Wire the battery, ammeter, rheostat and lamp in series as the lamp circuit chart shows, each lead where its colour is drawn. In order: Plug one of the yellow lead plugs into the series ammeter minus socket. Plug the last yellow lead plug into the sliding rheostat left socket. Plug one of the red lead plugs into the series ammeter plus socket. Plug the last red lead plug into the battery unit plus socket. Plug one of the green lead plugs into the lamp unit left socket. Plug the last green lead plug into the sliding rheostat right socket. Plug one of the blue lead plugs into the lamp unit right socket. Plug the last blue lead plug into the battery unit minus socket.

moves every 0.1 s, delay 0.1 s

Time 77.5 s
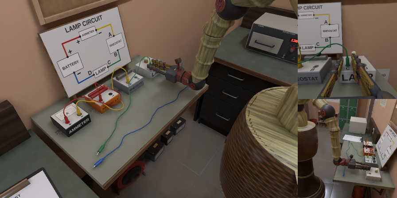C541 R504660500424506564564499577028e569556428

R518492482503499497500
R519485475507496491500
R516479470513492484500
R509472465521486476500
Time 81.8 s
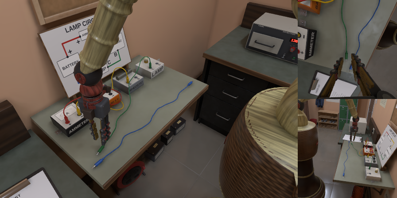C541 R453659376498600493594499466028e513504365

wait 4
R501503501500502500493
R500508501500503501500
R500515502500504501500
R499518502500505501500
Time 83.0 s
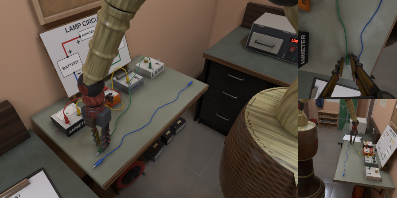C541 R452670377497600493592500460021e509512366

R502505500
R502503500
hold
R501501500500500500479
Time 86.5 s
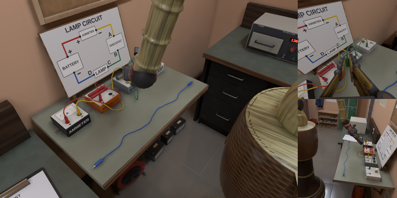C541 R478631446474546585597513523011e533502371

R514518554525489501500
R510526549521491501500
R506530539516493501500
R503531528511495501500
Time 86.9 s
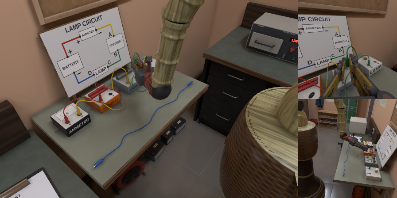C541 R483639469461515591592503539011e533527390

R501526517
R501519508
R501510503
R501505501500500500500
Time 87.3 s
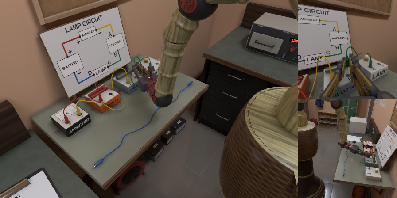C541 R483650477457506590590500543011e534545398

R501502500
hold
hold
hold
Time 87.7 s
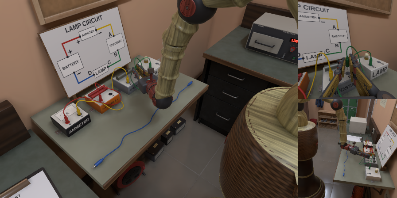C541 R483652477457506590590500543011e534547398

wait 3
R501500500
R501502500
R501504500501500500500
R501505499501500499500
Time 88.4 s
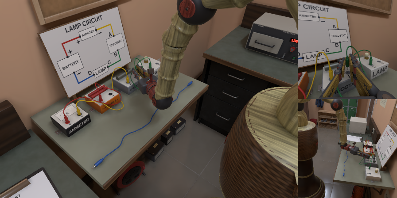C541 R483653477457506590590500543011e533547398

R502505499
R502504499
R502503500
R501504500
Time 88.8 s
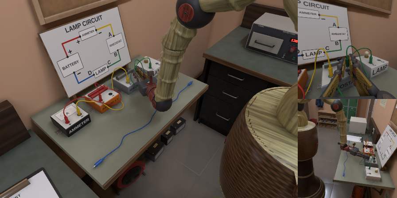C541 R483655477457505590590498543011e533550398

R501503500
R502502500
R502501500
hold
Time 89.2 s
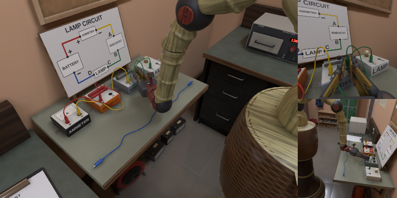C541 R483657477457505590590498543011e533552399

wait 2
R502501500499500500500
R502503500
R502506499499500499500
R502508499498500499500
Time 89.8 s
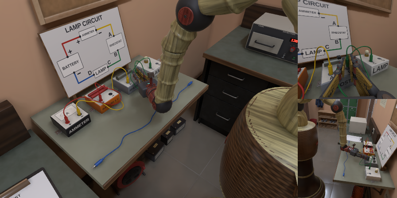C541 R483658477457505590590499543011e533552399

R503508498498500499500
R504509498
R504510498
R504511498497500498500
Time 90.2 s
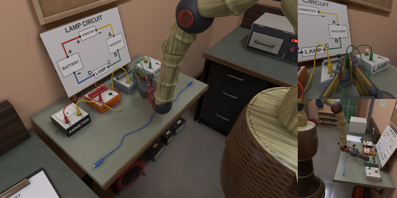C541 R483659477457505590590499543011e533554399

hold
hold
R503505498498500499500
R502502499499500499500
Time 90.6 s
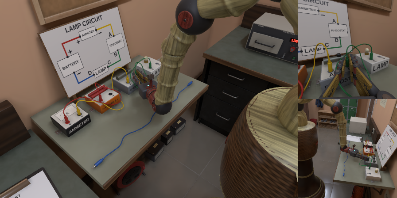C541 R483660477457505590590499543011e533555399

R502500500
R501497500500500500500
hold
hold
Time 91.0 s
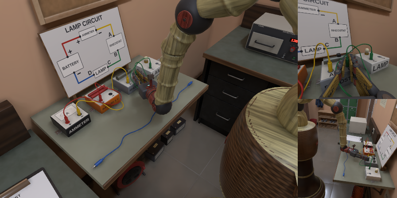C541 R483660477457505590590498543011e533554399

R501498500500500500513
R501498500500500500517
hold
hold
hold
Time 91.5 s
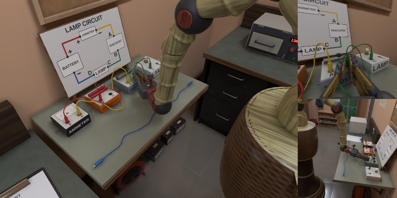C541 R483660477457505590590498543012e533554399

hold
hold
hold
R503498497
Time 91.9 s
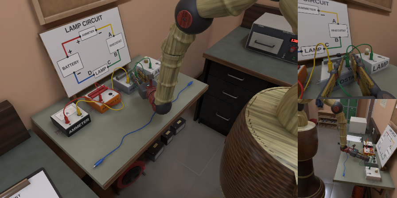C541 R483660477457505590590498543028e533554399

R505497492
R509496485500500501500
R512494480498501503500
R514490477494503508500
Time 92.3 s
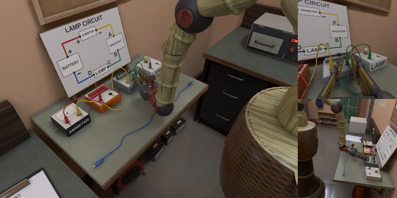C541 R485659473457506590590499543028e532553397

R515484478489507514500
R518481481482511522500
R520477487476516530500
R524476493474520535500
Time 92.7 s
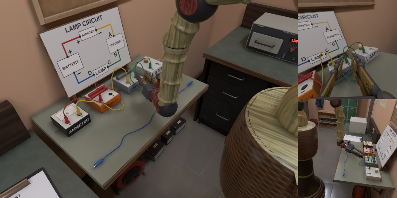C541 R492653464465515592591529530028e532542391

R527477498473523537500
R530481501473525538500
R531482504474527538500
R533485506476529538500
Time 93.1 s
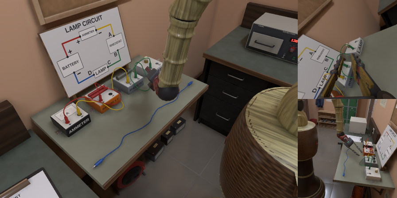C541 R503645463481536591564575483028e537521385

R533486507477531537500
R534489508478533535500
R534490509479535534500
R534493510480537533500
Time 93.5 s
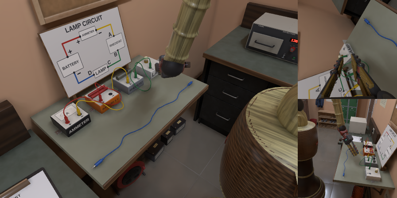C541 R516640466495558581504581442028e549504385

R533494511481539532500
R534496511482541529500
R534498511483542527500
R533501512484543526500
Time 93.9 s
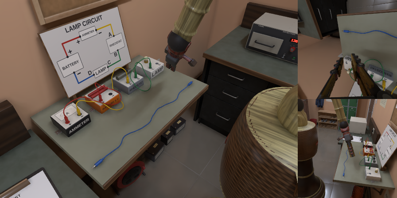C541 R528639470504576565445556438028e560494388

R532503512484544524500
R530506511485543521500
R527508511486542518500
R525512509487542515500
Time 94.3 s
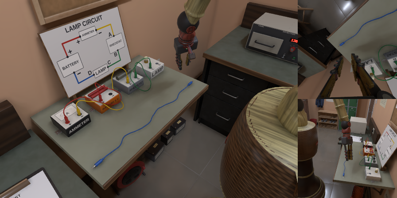C541 R543641475508592539402515485028e565488400

R523515508487542513500
R520520506487540511500
R515524505488537510500
R510526502491530507500
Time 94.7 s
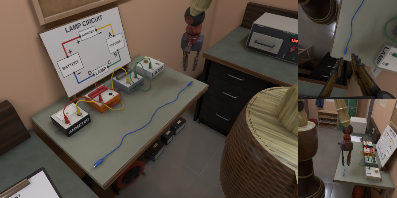C541 R551648479508598519406501535028e569490416

R506523501494521505500
R503516499497512503500
R502509498499505501500
R500503498
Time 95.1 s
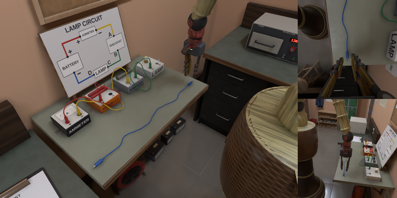C541 R554658480504600506423499564028e571499425

R500500499
R500499499
hold
hold
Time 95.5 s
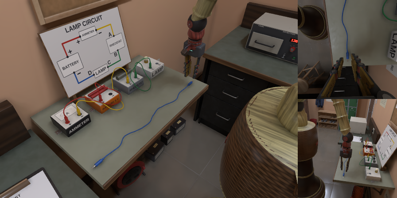C541 R554659480504600506423500564028e571500425

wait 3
R499498498
R499498497
hold
hold
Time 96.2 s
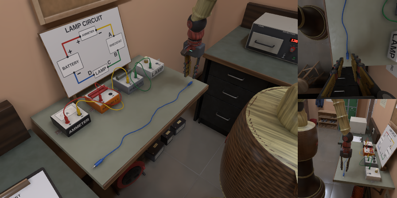C541 R554659479504600506423500564028e571500425

R500498499
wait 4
R500503499500501500493
R500509499
R500515499500501500500
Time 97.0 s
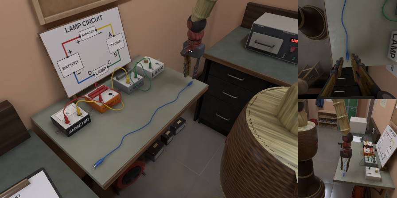C541 R554660479504600506424500565028e570500425

R500519500500501500500
R500521499
R500519498
R500514498
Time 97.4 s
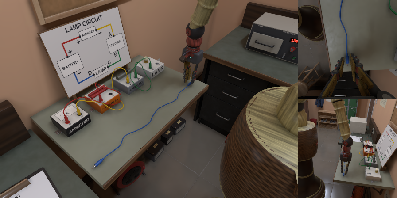C541 R554669480505600505425500566021e569507429

R501510498
R501506498
R500502499
R500501499500500500479
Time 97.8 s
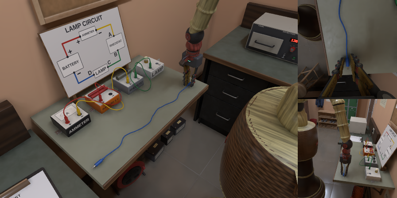C541 R554673480504600505424500566021e568511431

hold
hold
hold
hold
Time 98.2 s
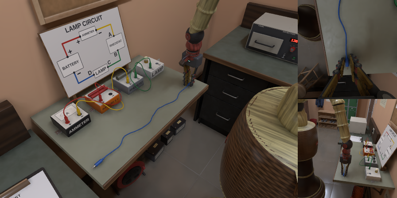C541 R553674480504600505424499566014e568511431

R501500497500500499500
hold
hold
hold
